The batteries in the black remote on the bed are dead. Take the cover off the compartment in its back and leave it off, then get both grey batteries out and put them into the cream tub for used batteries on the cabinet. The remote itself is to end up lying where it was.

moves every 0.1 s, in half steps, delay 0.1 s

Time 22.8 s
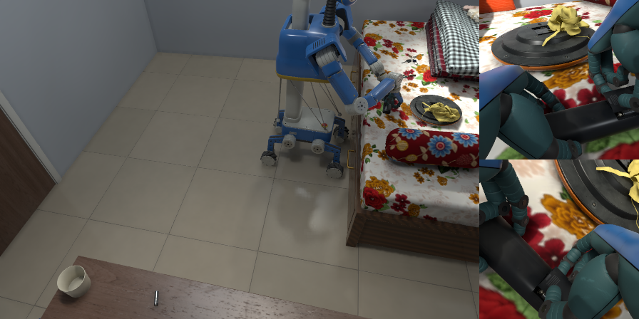C547 R713853681464593509590537476007t518529606i519559608m506544574e642808632 L718853701483580442404499527026t513482624i517427626m506455563e676799813

Rm500500497
Rm500500497
Rt500503500m500500497 Lt503478495i501522494
Ri500498500m500500497 Lt503486498i500514497
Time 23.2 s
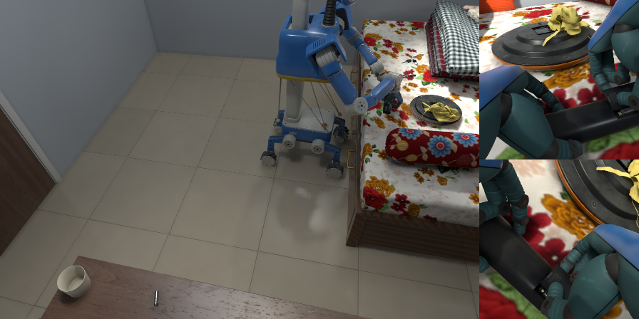C547 R713853681464593509590537476003t518533605i519557607m506544570e642808632 L718853701484580442404499527026t514482624i517427626m506455563e676799813

R499492497m500500497 Lt503488499i500512498
R499484497t500501499m500500497
R501472494t500503499i500496499 Lt502487498
R503462490499500497500i500497499m500501498
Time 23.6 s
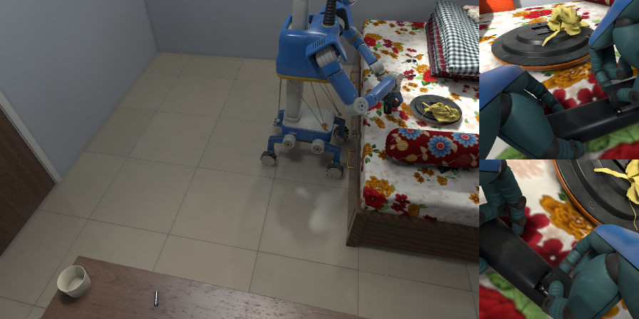C547 R713850681464593509590537476000t518535605i519555607m506544566e642808631 L718853701484580442404500527027t516484625i515427626m506455563e676799813

R504464469496500489500t500500501i500500501m500500502
R504478462497500487500t500503501i500497501m500500509
R502492474t500504501
hold
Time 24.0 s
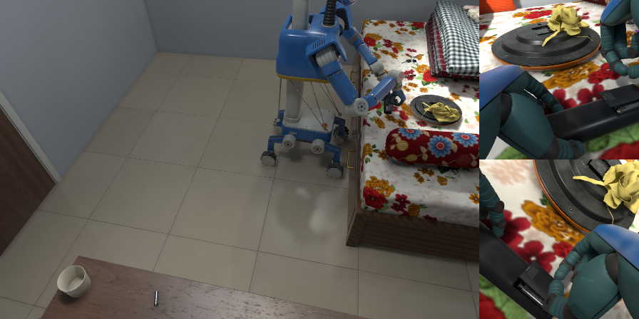C547 R714846675470595508592531476000t518537606i519553608m507543570e641807628 L718853701484580442404500527027t516483624i515427626m506455563e676800813

R500498500t500504500i500499500
Rt500490500i499513500
R497500501500500496500t498479501i497524500
R496502503497500492500i497523499
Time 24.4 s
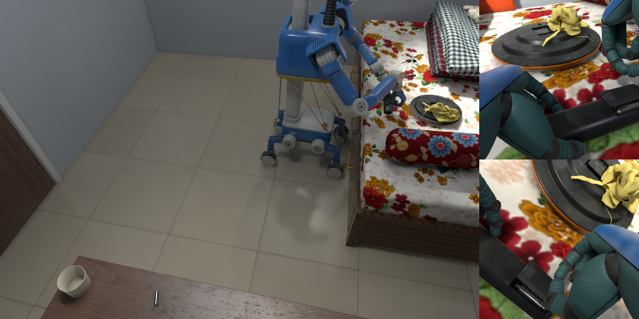C547 R714846675471595508592530476008t517531607i518563608m506544574e640807627 L718853701484580442404500527027t516483624i515427626m506455563e676800813

R496504504498500490500t498486501
R497504505496500489500t499495499
R497504505496500489500i500501500
R497504505496500489500t500499499
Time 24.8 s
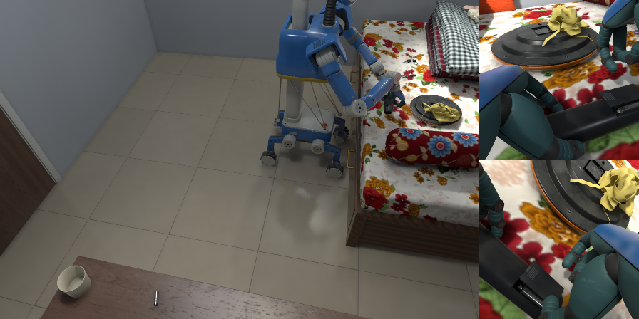C547 R714847676477597506594523475028t515518607i516577607m506544574e638808627 L718853701484580442404500527027t516483624i515427626m506455563e676800813

R498504504498500490500t501499500
R496504503498500490500
R496504504497500487500
R497506505497500487500
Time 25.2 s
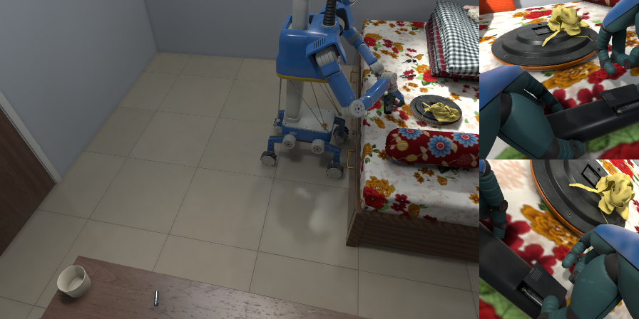C547 R714849677485599504596516475028t516517607i516576607m506544574e635810626 L718853701484580442404500527027t516483624i515427626m506455563e676800813

R497506505497500487500
R498504504498500490500
R498502504497500492500
R499500502
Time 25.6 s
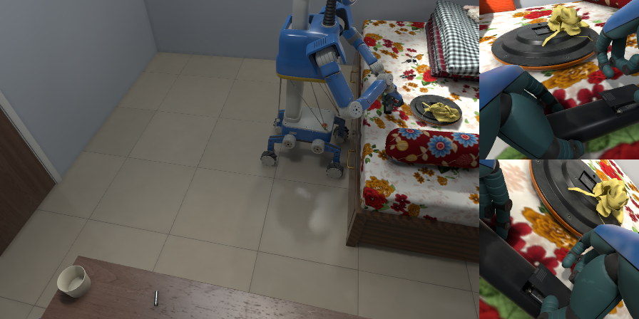C547 R714850678492600502596509475028t516517607i516576607m506544574e633811626 L718853701484580442404500527027t516483624i515427626m506455563e676800813

R497500501499500497500 Lt500487498
hold
hold
hold
R500508500
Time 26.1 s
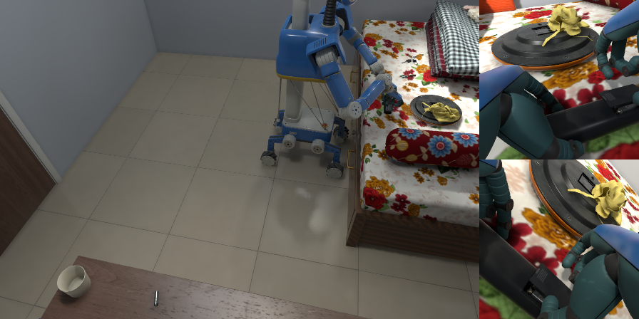C547 R714850678493600502596507475028t516517607i516576607m506544574e632811626 L718853701484580442404500526027t515483624i515427626m506455563e676800813

R500518500500502500500
R498516499
hold
R498498499
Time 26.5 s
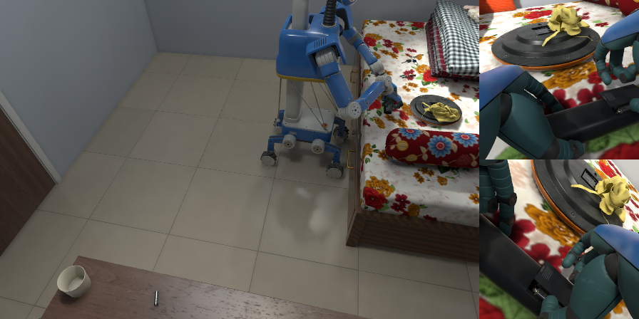C547 R714853678493600502596507474028t516517607i516576607m506544574e632812627 L718853701484580442404500526027t515483624i515426626m506455563e676800813

hold
Rt500505500i500495501
hold
Rt500505500i500495500
Ri501494500
Ri501494500
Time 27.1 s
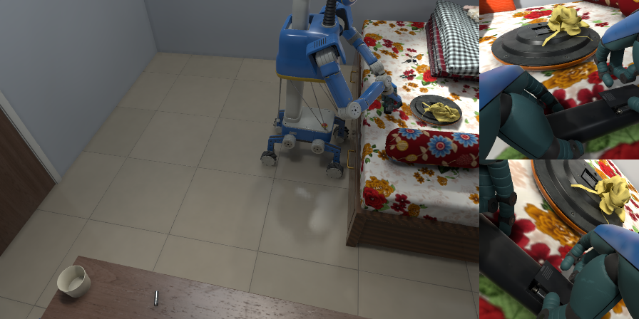C547 R714853678493600502596507474021t516522607i517571608m506544574e632812627 L718853701484580442404500526027t515483624i515426626m506455563e676800813

Ri501495500
Rt500496500i501495500
Ri501495500
Ri500495500
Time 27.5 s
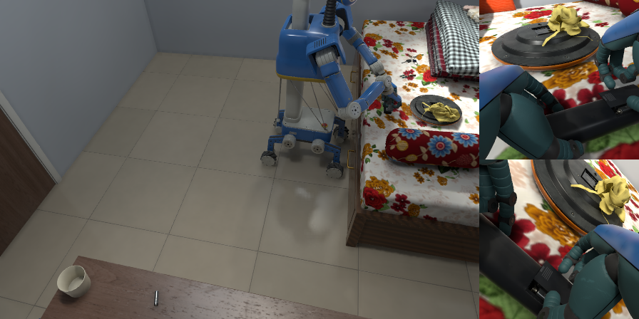C547 R714853678493600502596507474018t516521607i518565608m506544574e632812627 L718853701484580442404500526027t515483624i515426626m506455563e676800813

Ri500495500
Ri500495500
Ri501495500
Ri501495500
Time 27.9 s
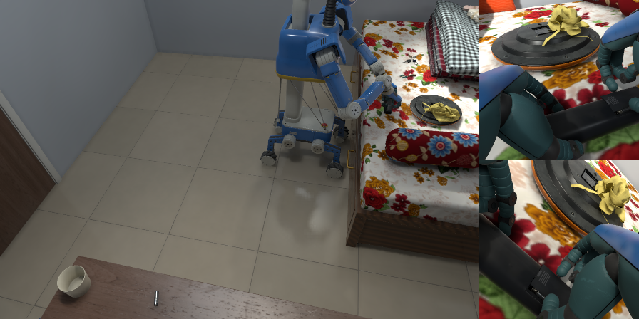C547 R714853678493600502596507474017t516519607i518559608m506544574e632812627 L718853701484580442404500526027t515483624i515426626m506455563e676800813

Ri501495500
Ri500495500
Rt500503499i500498498
Rt500506499i500497498m500500497
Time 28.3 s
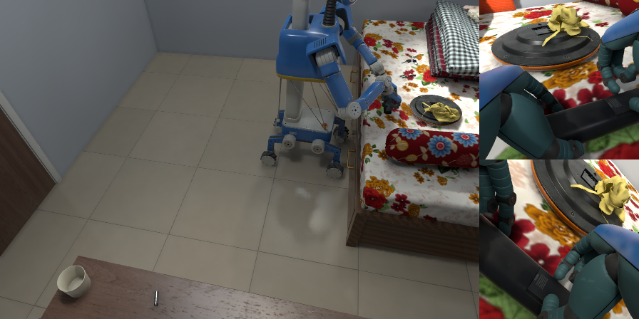C547 R714853678493600502596507474015t516519607i519554608m506544574e632812627 L718853701484580442404500526027t515483624i515426626m506455563e676800813

hold
Ri500498499m500500497
Rt501503500i501497500m500500497
Rm500500497
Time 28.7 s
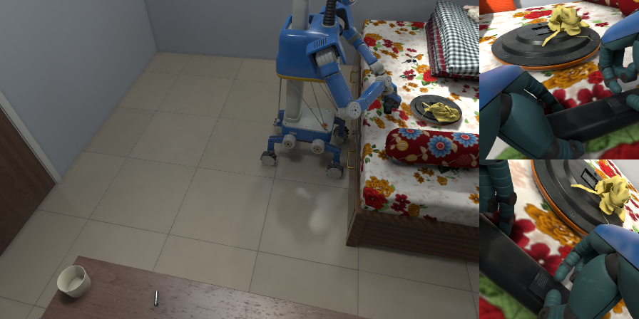C547 R714853678493600502596507474008t516525606i519551606m507544571e632812627 L718853701484580442404500526027t515483624i515426626m506455563e676800813

Rt501503500i501497500m500500497
Rt501503499i500498499m500500497
Rt501503499m500500497
Rt500503500m500500497
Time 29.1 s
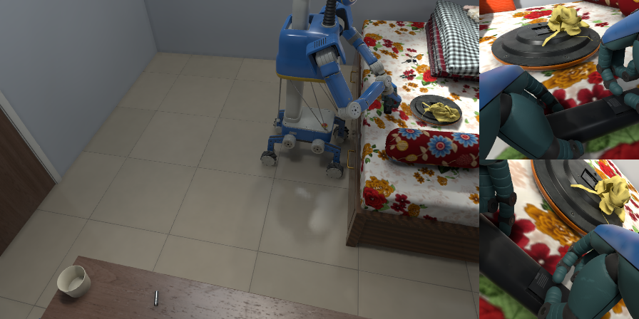C547 R714853678493600502596507474004t517528606i520548606m507544568e632812627 L718853701484580442404500526027t515483624i515426626m506455563e676800813

hold
R498492499t500504501i499504502m500499509
R498490499t500504501
R500492500t500504501i499503502
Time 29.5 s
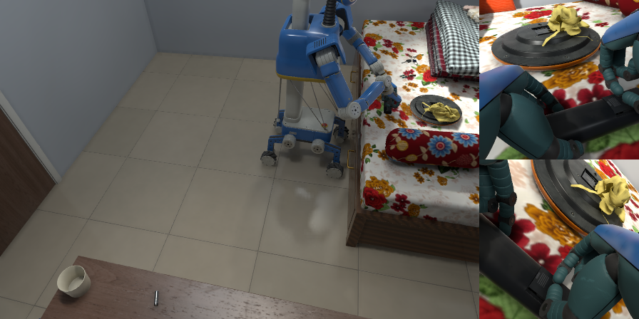C547 R714853678493600502596507474000t518531606i520548606m507543566e632812627 L718853701484580442404500526027t515483624i515426626m506455563e676800813

Rt500505500
R498498499t500502500i499504500
Rt499489500i498518500
Rt499483500i497523500
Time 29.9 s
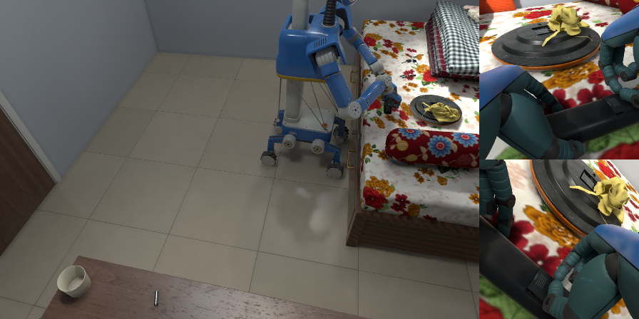C547 R714852678493600502596507474000t518536606i519552608m507543574e632812627 L718853701484580442404500526027t515483624i515426626m506455563e676800813

Ri498518500
hold
hold
hold
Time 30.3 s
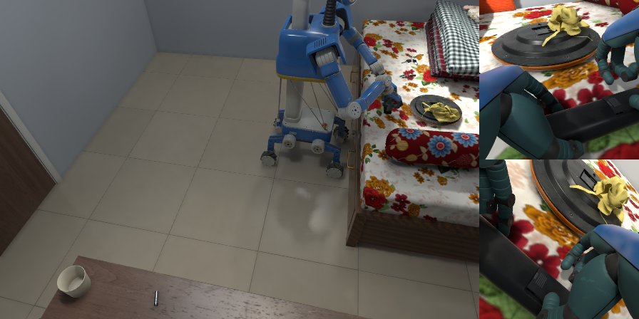C547 R714852678493600502596507474024t517520606i516574608m507543575e632812627 L718853701484580442404500526027t515483624i515426626m506455563e676800813

hold
R489500504497500492500
R481504506496500485500
R481504506
hold
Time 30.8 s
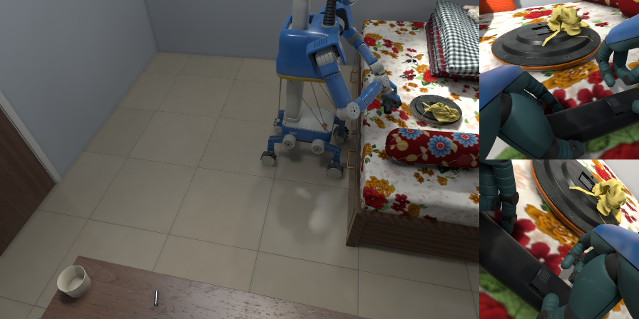C547 R712853678499600500596501474025t517519606i516574608m507543575e628813626 L718853701484580442404500526027t515483624i515426626m506455563e676800813

hold
hold
Rt500504500i500495500
hold
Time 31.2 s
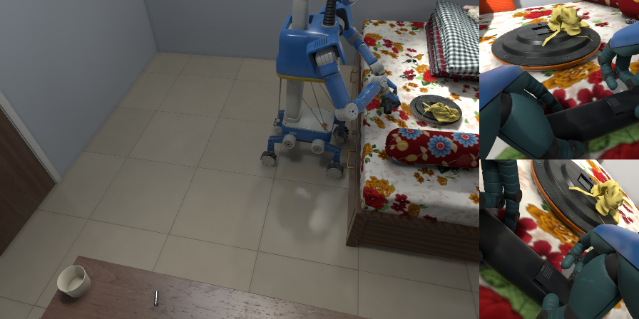C547 R712853679500600500596500474025t517519606i516574608m507543575e628813626 L718853701484580442404500526027t515483624i515426626m506455563e676800813

Rt500504500i500495500
Ri501495500
Rt500503500i500495500
Ri501495500
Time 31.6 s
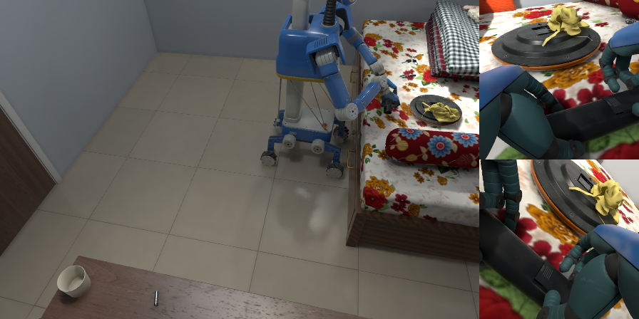C547 R712853679500600500596500474017t517524607i517567608m507543575e628813626 L718853701484580442404500526027t515483624i515426626m506455563e676800813

Rt501503500i501495500
Rt500498500i501495500
Ri501495500
Ri501495500
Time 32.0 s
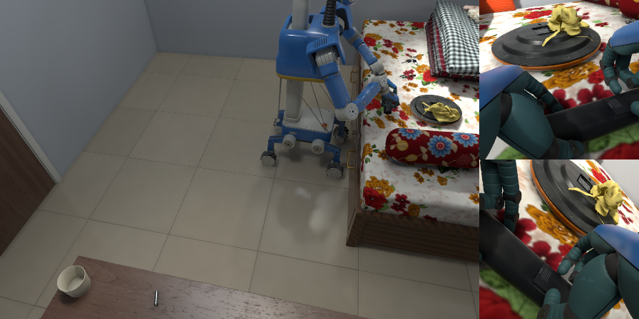C547 R712853679500600500596500474013t517525607i518562608m507543575e628813626 L718853701484580442404500526027t515483624i515426626m506455563e676800813

Ri500495500
Ri500495500
Ri500494500
Ri501494500
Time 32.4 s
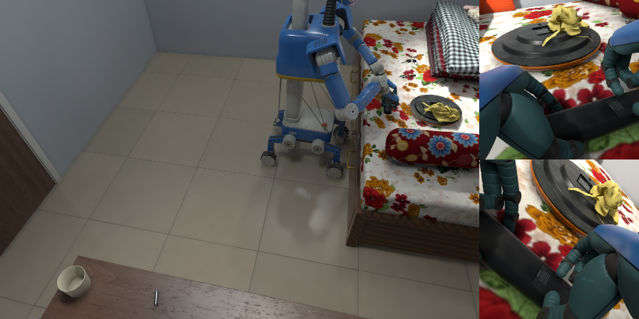C547 R712853679500600500596500474013t517523607i518558608m507543575e628813626 L718853701484580442404500526027t515483624i515426626m506455563e676800813

Ri501494499
Rt500502500i500498499
Rt500505499i500497498m500500498
Rt501506499i501497498m500500497
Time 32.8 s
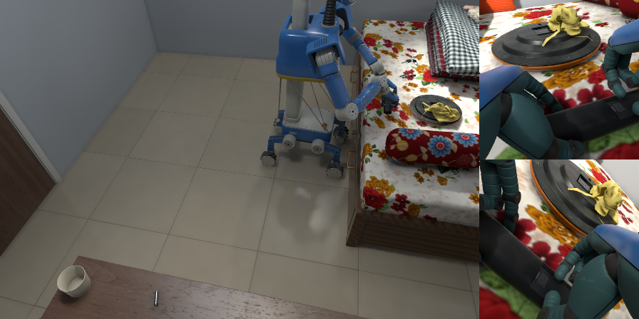C547 R712853679500600500596500474010t517524606i519554608m507543574e628813626 L718853701484580442404500526027t515483624i515426626m506455563e676800813

Ri501496498m500500497
Rt501504500m500500497
Rt500503500i500497500m500500497
Rt500503500i500497500m500500497
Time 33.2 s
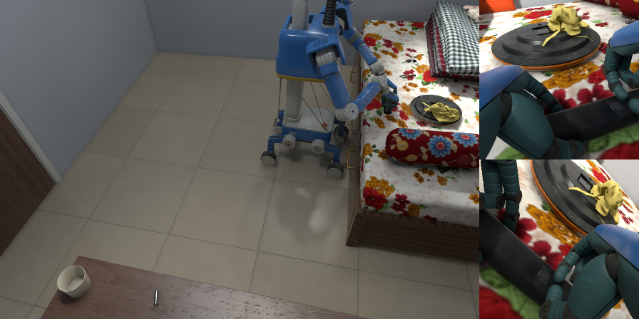C547 R712853679500600500596500474001t517531605i520550606m507543570e628813626 L718853701484580442404500526027t515483624i515426626m506455563e676800813

Rt500502500m500500497
Rt500503500m500500497
Rt500503500m500500497
R498496499t501501500i500502500m500500499
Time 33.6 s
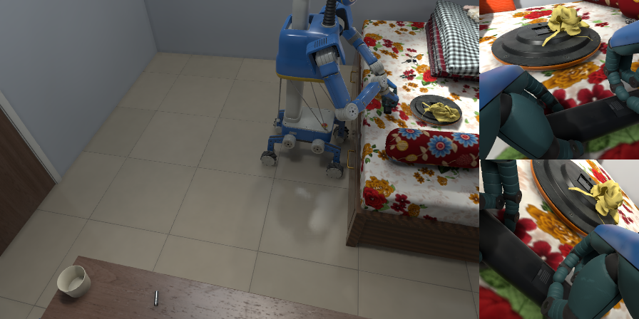C547 R712853679500600500596500474000t517534605i520547606m507543566e628813626 L718853701484580442404500526027t515483624i515426626m506455563e676800813

R498492499t500495501i498512502m499500502
R498490499t499490500i497523502m499500507
R498492499499500497500t499488502i497524502
R497496501498500495500t499489502i498516500
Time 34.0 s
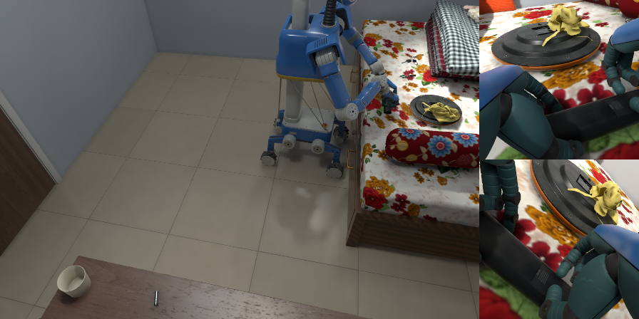C547 R712852679500600500596500474015t517525606i517567608m506543571e628813626 L718853701484580442404500526027t515483624i515426626m506455563e676800813

R495498502498498495500t499494501m500501503
R493498501498498495500
R493496501498500495500
R493498501498500495500
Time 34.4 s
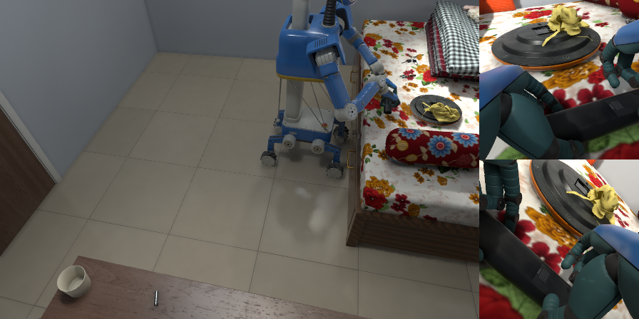C547 R711852679504600499597496474025t516520607i516574608m506544574e626814626 L718853701484580442404500526027t515483624i515426626m506455563e676800813

R495498502500500496500
R496498500500500496500
R496498500500500496500
R496498500
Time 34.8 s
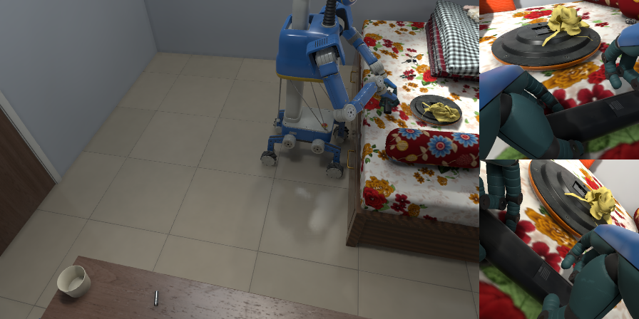C547 R710852679507600498596493474025t516520607i516574608m506544574e625814626 L718853701484580442404500526027t515483624i515426626m506455563e676800813

hold
hold
hold
R499506502
R499512502
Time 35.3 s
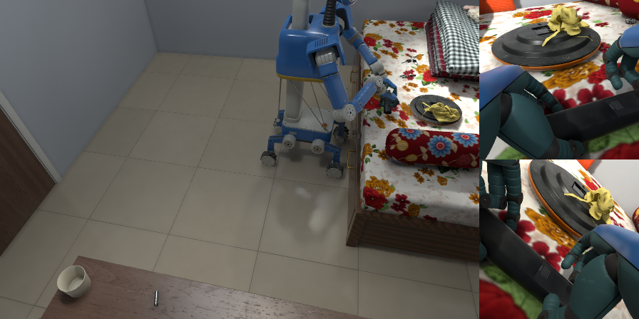C547 R710853679508600498596492474025t516520607i516574608m506544574e625815626 L718853701484580442404500526027t515483624i515426626m506455563e676800813

hold
R498502499
hold
hold
hold
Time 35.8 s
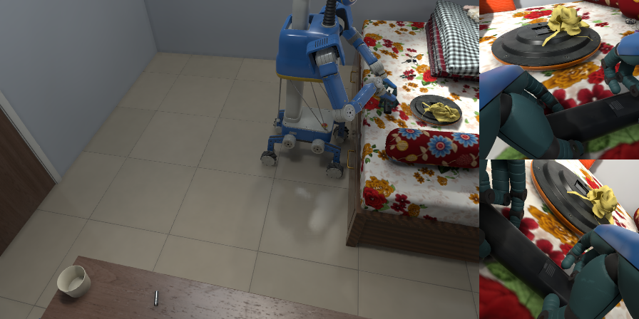C547 R710854679508600498596492475025t516520607i516574608m506544574e624815626 L718853701484580442404500526027t515483624i515426626m506455563e676800813

Rt502510500i501495500
hold
Rt501507500i500495500
Rt500498499i500499499
Rt499499498i500497498m500500498
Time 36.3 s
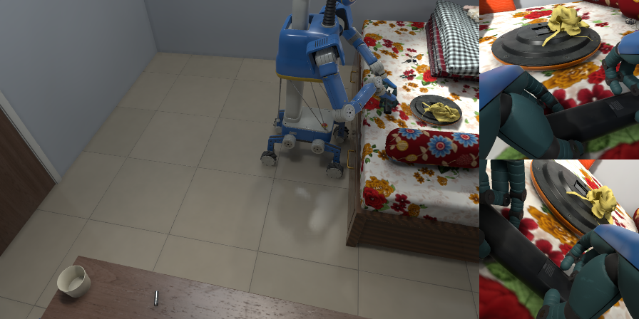C547 R710854679508600498596492475018t517525607i517572608m506544574e624815626 L718853701484580442404500526027t515483624i515426626m506455563e676800813

Rm500500497
Rt500502499i501497499m500500497
Rm500500497
Ri500497500m500500497
